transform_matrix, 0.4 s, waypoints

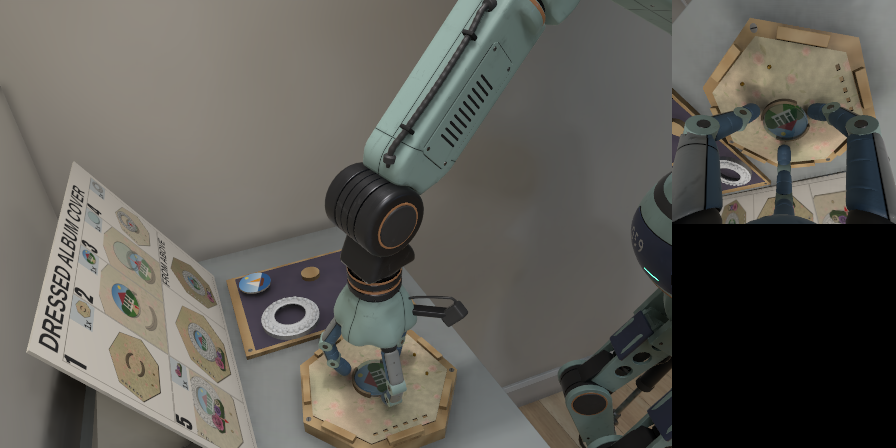R 509 267 39, 5 -10 -99, 60 80 -6, 62, tips 0 -39 147, 34 19 146, -34 20 147. Base. Camera 481 736 539, 11 -85 -51, -99 -7 -9
matrix: -0.797 0.602 0.045 0.509 0.596 0.796 -0.103 0.267 -0.098 -0.055 -0.994 0.039; gripper: 0.062; thumb: 0.000 -0.039 0.147; index: 0.034 0.019 0.146; middle: -0.034 0.020 0.147
base: 0.000 0.000 0.000

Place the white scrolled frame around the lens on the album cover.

matrix: -0.798 0.602 0.038 0.541 0.597 0.797 -0.093 0.235 -0.086 -0.052 -0.995 0.064; gripper: 0.106; thumb: 0.000 -0.060 0.147; index: 0.053 0.030 0.146; middle: -0.052 0.030 0.147
